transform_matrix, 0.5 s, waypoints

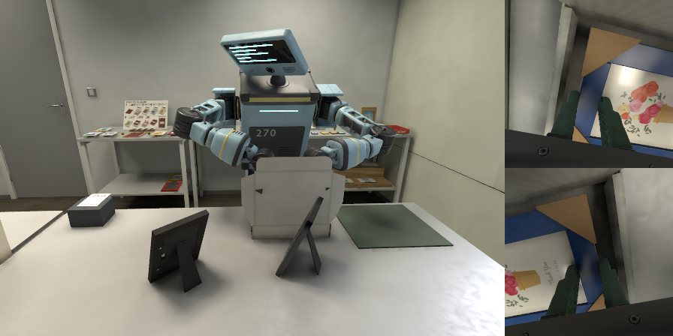R 477 -94 54, -2 1 -100, 0 -100 -1, 26. L 478 89 55, 1 -1 -100, 0 -100 1, 26. Base. Camera 1368 -174 536, -95 4 -32, 5 100 0
right matrix: 1.000 0.002 -0.017 0.477 0.002 -1.000 0.008 -0.094 -0.017 -0.008 -1.000 0.054; gripper: 0.026
left matrix: 1.000 0.000 0.009 0.478 0.000 -1.000 -0.008 0.089 0.009 0.008 -1.000 0.055; gripper: 0.026
base: 0.000 0.000 0.000

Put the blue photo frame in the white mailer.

right matrix: 1.000 -0.007 -0.020 0.476 -0.006 -1.000 0.007 -0.093 -0.020 -0.007 -1.000 0.031; gripper: 0.015
left matrix: 1.000 0.002 0.011 0.478 0.002 -1.000 -0.005 0.089 0.011 0.005 -1.000 0.031; gripper: 0.015
